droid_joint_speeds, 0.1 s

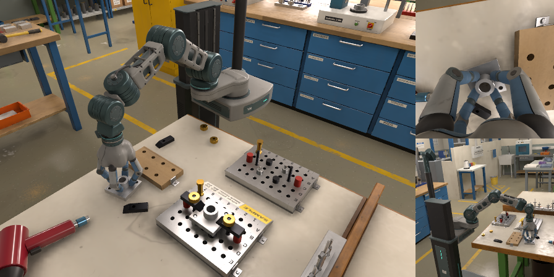R joints 95 -19 48 70 1 62 -120, 168 -641 34, 0 -1 -100, 73 69 -1, 37, tips 0 -28 158, 29 0 158, 0 28 158, -28 0 158. Torso joints 582. Base. Camera 838 -917 703, -57 56 -60, 70 72 0

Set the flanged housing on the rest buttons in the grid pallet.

[0.00, 0.00, -0.01, 0.01, 0.00, 0.00, 0.00, 0.88, 0.000, 0.068, -0.036, -0.098, 0.000, -0.041, 0.000, -0.100, -0.050, 0.101, 0.000, -0.040, 0.000, 0.000, 0.000, 0.00]
